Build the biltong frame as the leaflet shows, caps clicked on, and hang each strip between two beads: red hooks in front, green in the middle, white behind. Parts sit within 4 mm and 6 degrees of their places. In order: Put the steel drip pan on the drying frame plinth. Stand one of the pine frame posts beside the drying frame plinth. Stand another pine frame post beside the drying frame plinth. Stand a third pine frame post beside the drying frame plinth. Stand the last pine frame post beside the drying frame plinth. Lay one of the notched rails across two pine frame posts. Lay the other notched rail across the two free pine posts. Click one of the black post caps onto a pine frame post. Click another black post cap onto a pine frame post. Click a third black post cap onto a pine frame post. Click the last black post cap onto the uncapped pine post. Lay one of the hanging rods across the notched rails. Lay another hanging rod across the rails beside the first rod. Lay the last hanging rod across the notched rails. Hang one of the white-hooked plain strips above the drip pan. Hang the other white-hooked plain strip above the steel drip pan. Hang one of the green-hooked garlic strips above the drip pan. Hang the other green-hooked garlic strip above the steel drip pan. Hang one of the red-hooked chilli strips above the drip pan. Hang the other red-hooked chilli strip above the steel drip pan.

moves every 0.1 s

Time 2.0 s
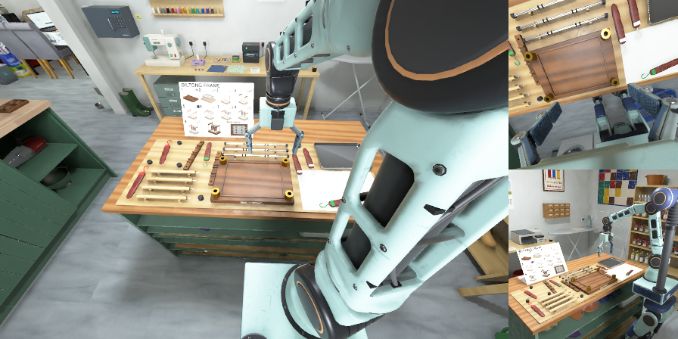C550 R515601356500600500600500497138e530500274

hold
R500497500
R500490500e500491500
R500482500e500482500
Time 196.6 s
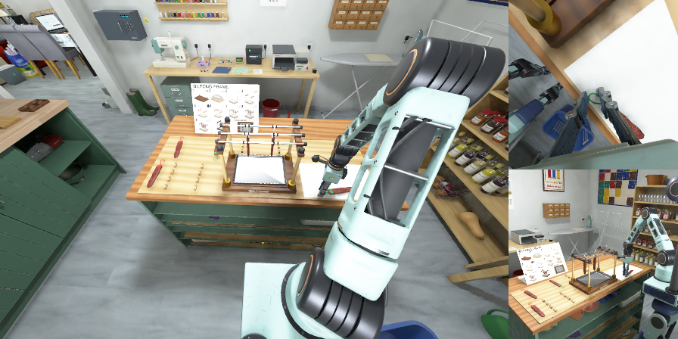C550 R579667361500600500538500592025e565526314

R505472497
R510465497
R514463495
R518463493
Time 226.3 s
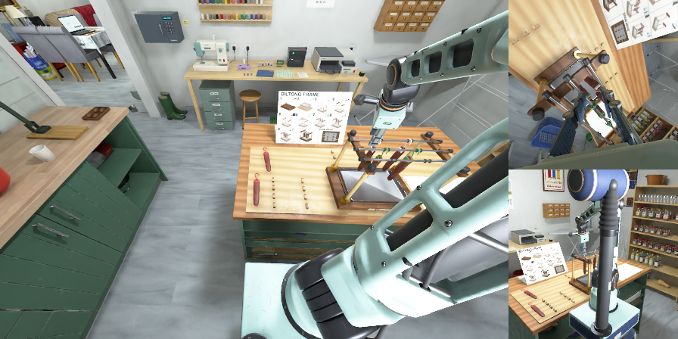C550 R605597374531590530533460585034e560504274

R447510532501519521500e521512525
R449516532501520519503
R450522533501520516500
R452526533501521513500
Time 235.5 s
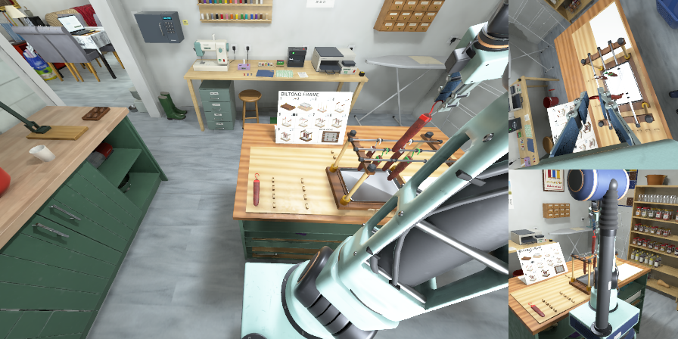C550 R632558363543584534494540409023e548501271

R498505501499506491500
R498511501499506490500
R498517500499505491500
R499525499500503495500
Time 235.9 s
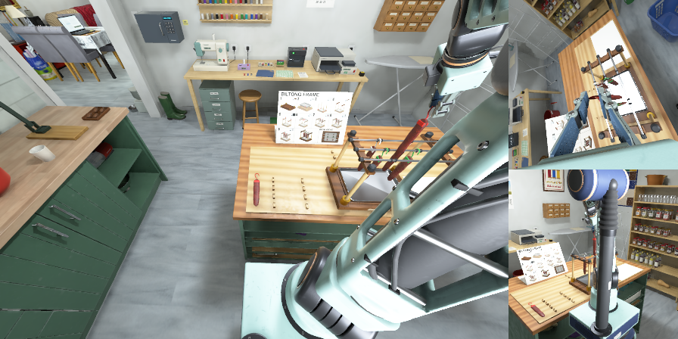C550 R631564364556577529492540409023e545500270

R499532498500501498500
R500536496
R500537497
R499538497500500500500
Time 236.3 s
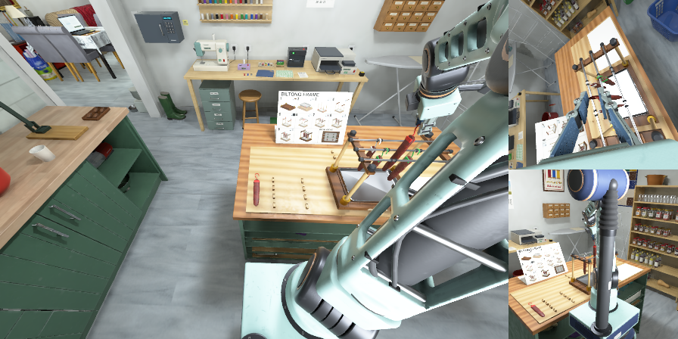C550 R631580363557577529492541409023e545500272

R499538497
R499534497
R500528498
R500520499
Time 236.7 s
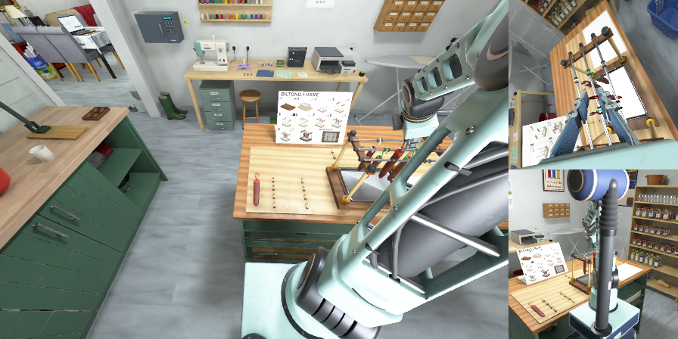C550 R631594362557577529492540409023e547501275

R500512499e505501502
R500505498e504501499
hold
R499500500
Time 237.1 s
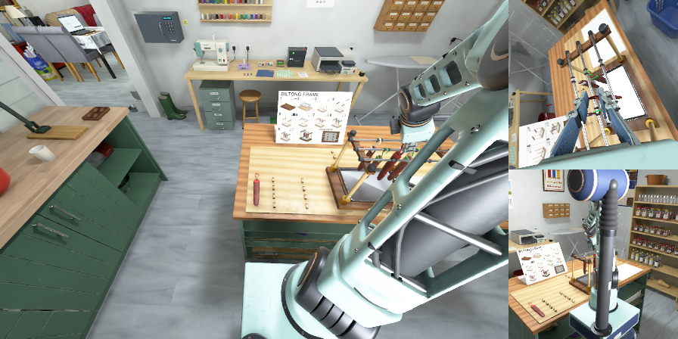C550 R631596361557577529492540409023e549502276

hold
hold
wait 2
R498501500
R495502499
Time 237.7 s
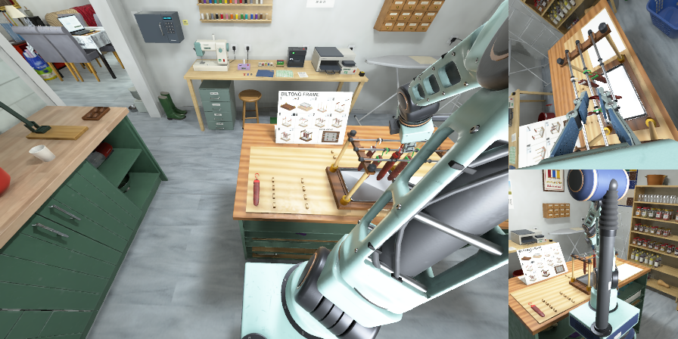C550 R630597361557577529492540409023e549502276

R491504498
R488505498
R487505498
R489504497
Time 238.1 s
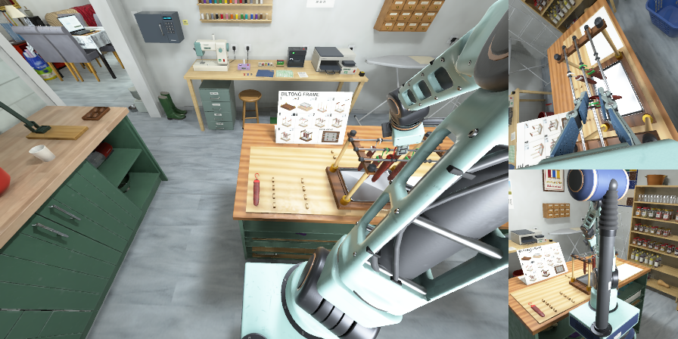C550 R625599360558577529492541409023e547501275

R492504495
R494503494
R496503492
R498504491
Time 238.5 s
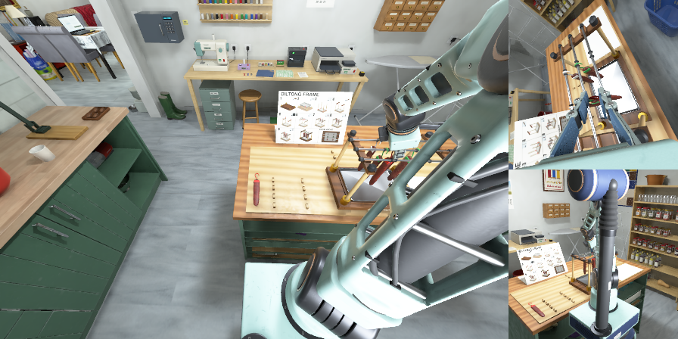C550 R623600357557577529492541409023e545500273

R500506492
R500507493501500500500
R500508494
R500508494502500500500
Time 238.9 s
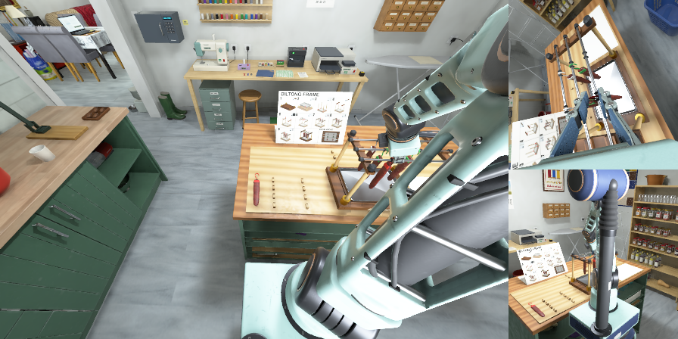C550 R623603354557576530492542410023e545500272

R501509497504500500500
R500510499504500500500
R499508500503500500500
R499505500
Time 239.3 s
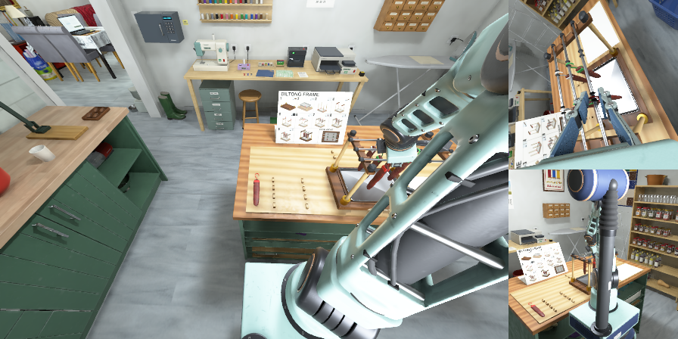C550 R623607354557574534492547412023e545500272

R499503500
hold
hold
hold
R500499500500500500514
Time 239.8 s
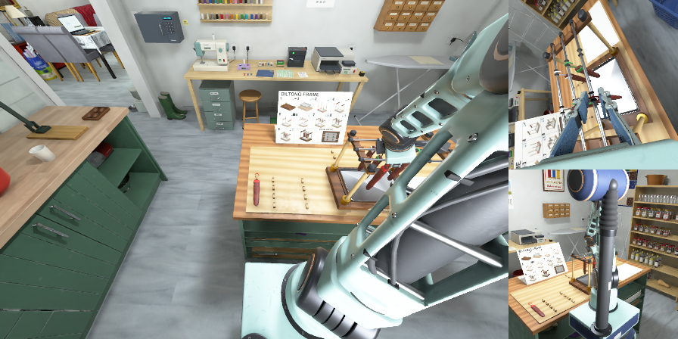C550 R623608354557575534492546412023e545501273

R500499500500500500508
hold
hold
R500499500
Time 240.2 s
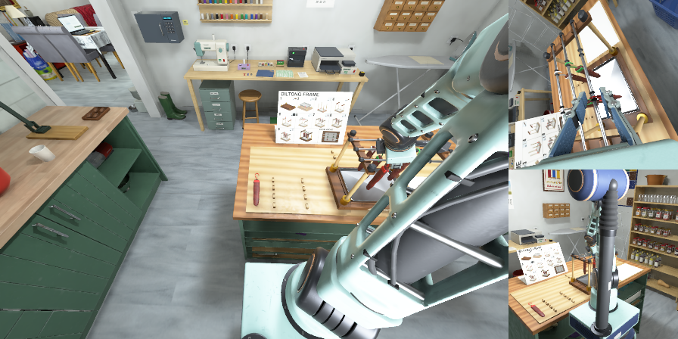C550 R623607354557574534492546412031e545500272

R498495499
R495490498
R492485498498500501500
R485482500494499502500
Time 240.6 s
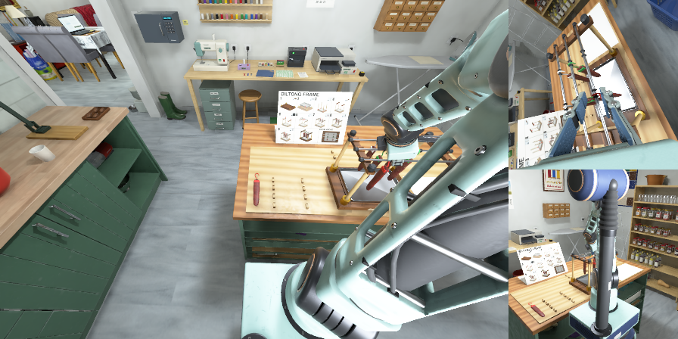C550 R620602353557576532492544411031e543500269

R475482505490497504500
R463486510485495507503
R452493514481493510500
R446503516479490512504
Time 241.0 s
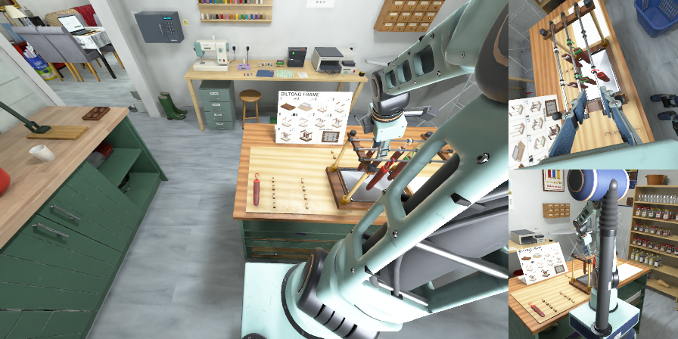C550 R602597357545587518497521402036e541500269

R444511517478488513500
R444518517480486513500
R446524516483484514500
R447530515486482513500
